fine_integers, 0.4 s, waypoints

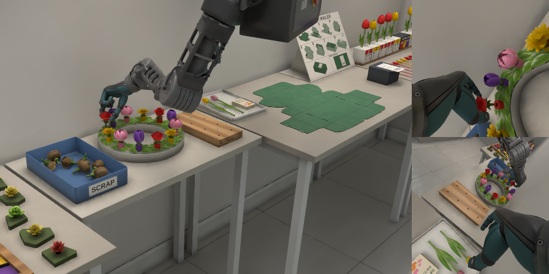R 363 -348 194, -6 -34 -94, 19 92 -35, 47, tips 15 4 124, 15 89 125, 7 43 74, -10 40 66. L 546 114 105, 17 53 -83, -96 26 -3, 22, tips 15 -21 125, 15 -73 125, 6 -44 65, -10 -42 58. Base. Camera -508 1560 866, 38 -82 -43, -90 -44 4
36313,-34818,19422,-3148,-30481,5445,4704,1489,426,12438,1539,8920,12504,652,4340,7383,-997,4041,6565,54582,11367,10545,-16012,20775,4454,2213,1539,-2149,12466,1506,-7292,12499,645,-4434,6515,-1022,-4203,5816,0,0,0

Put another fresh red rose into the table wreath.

36313,-34839,19440,-3148,-30481,5445,4688,1494,359,12412,1540,8988,12498,653,4342,7394,-995,4041,6575,54459,11125,9719,-15837,20618,4744,728,1590,-2791,12372,1570,-6668,12404,647,-4441,6514,-1020,-4206,5808,-6,1,1
